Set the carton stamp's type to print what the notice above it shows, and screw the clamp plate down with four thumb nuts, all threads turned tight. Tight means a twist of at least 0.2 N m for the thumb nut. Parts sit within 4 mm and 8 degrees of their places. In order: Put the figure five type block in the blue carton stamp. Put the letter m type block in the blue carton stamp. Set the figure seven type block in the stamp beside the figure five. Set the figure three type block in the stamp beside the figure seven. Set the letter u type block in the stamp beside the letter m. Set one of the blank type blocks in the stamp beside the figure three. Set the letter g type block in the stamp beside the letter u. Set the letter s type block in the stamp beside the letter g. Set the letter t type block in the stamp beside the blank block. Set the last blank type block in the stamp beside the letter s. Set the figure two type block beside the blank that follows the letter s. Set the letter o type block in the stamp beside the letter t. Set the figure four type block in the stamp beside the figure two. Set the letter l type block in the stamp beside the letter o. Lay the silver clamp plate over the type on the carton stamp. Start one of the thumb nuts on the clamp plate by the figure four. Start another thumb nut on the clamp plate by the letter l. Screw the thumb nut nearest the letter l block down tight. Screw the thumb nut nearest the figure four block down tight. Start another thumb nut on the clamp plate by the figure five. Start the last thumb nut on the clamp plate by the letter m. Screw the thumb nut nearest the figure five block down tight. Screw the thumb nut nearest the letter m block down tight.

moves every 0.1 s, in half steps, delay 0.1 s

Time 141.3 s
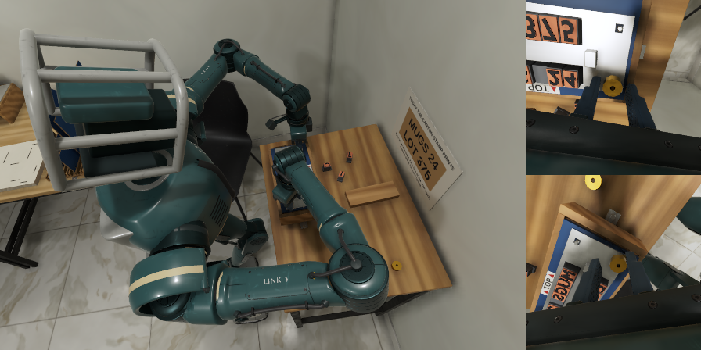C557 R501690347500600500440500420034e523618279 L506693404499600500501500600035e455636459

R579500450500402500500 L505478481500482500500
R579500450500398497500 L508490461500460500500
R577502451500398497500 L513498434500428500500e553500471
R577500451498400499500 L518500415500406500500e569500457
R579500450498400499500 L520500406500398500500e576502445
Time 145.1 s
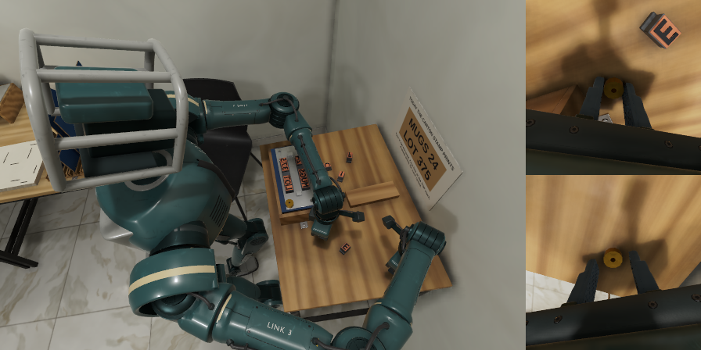C557 R568712305500600500575500566042e520637251 L520713333500600500457500410024e496649404

R502512501
R501506498500500500474 L500496500
L500476500500500500490
L500448500
L500416500
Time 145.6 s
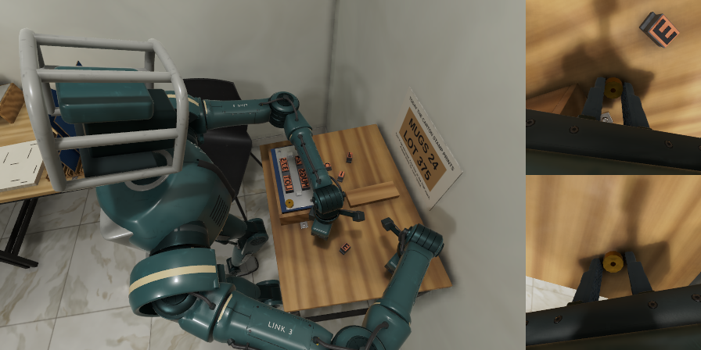C557 R568714305500600500575500566028e520638251 L520711333500600500457500410023e496648404

L499396502500498500500e507444508
L494410511500488500500e502450517
R499496502 L488440529500474500500e496468528
R499474502500500500490 L473472560502448501500e484486559
R499446502500498500500 L462492587502424501500
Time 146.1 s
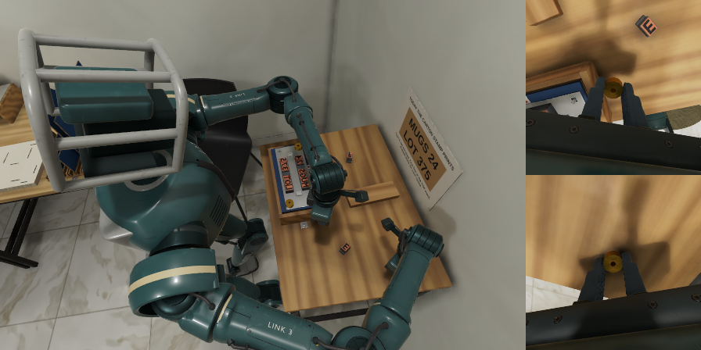C557 R568714305500600500575500566024e520638251 L518689336501600500466500406023e497637409

R489414511500488500500e499456489 L456500602499410502500
R472396526500470500500e498446493 L453500606499406502500
R442410551500442500500e500454503 L453500606500406500500
R416438572499416502500 L453500606502406501500
R402470583499402502500 L453502606500406503500
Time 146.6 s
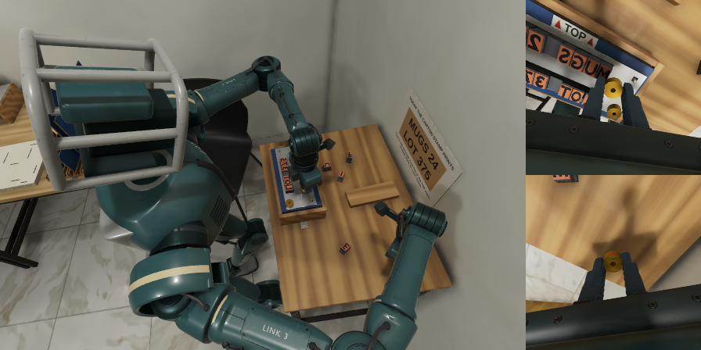C557 R561693311500600501557499582024e519627249 L507688363501600500544499410023e484637435

R400492587500398500500 L453502606500408503500
R400500587500398500500 L453500606502408501500
R400500587500398500500 L454500604502408501500e392486570
R400500587499398502500 L459502592500418500500e394490554
R402502586499400502500 L467504575500434500500e408494540
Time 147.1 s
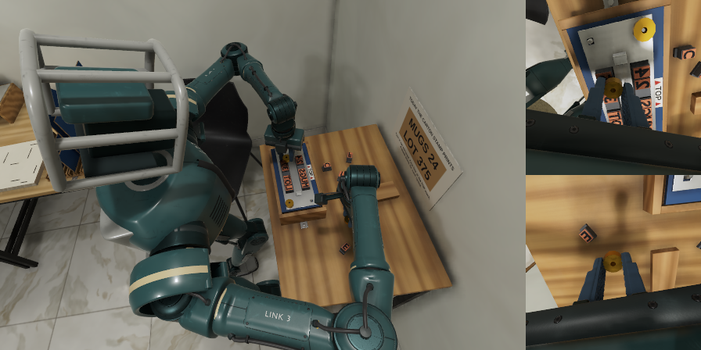C557 R534689334501600500466500594024e522625260 L494688391500600500597500477023e458637457

R411504578502410501500 L480512545502460501500
R429506561502426501500 L492516517502484501500
R460510535502456501500 L500510503
R485516513500484500500 L500504500
R498510503
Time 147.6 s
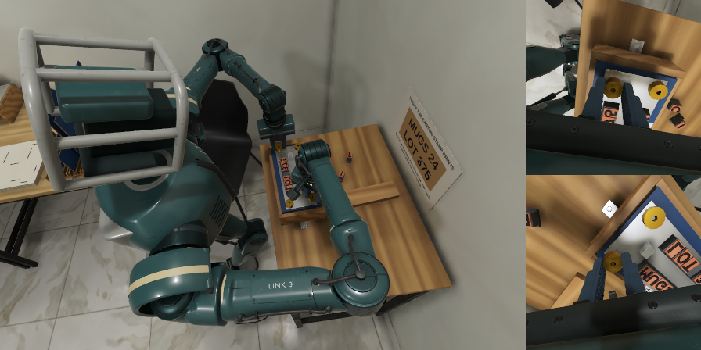C557 R513690352500600500412500547024e524626278 L489691402500600500599500510023e445636463

R500504500500500500500
hold
hold
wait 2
R499506502500496500500 L500508503
R500514503501494498500 L498514506
